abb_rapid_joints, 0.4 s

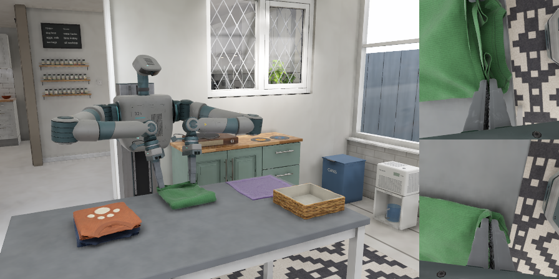R joints 90 32 -96 131 -110 82 15, 496 -71 43, 25 11 -96, -97 7 -25, 3. L joints 81 33 -86 131 69 -90 5, 501 78 43, 25 -11 -96, -97 1 -25, 3. Torso joints 583. Base. Camera 1855 -527 517, -87 45 -19, 46 89 -1
T_ROB_R: MoveAbsJ [89.9,31.5,-95.6,131.3,-109.8,82.3,14.5], vmax, fine, tool0;
T_ROB_R: g_MoveTo 3.4;
T_ROB_L: MoveAbsJ [81.5,32.9,-85.6,130.7,69.2,-89.7,5.1], vmax, fine, tool0;
T_ROB_L: g_MoveTo 3.4;
Set_torso [582.5];
Set_base [0.0,0.0,0.0];

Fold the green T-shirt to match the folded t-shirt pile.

T_ROB_R: MoveAbsJ [89.4,31.2,-96.2,132.5,-112.1,83.0,16.6], vmax, fine, tool0;
T_ROB_R: g_MoveTo 0.0;
T_ROB_L: MoveAbsJ [81.0,32.9,-86.1,131.7,67.3,-90.1,6.5], vmax, fine, tool0;
T_ROB_L: g_MoveTo 0.0;
Set_base [-0.3,0.0,0.0];
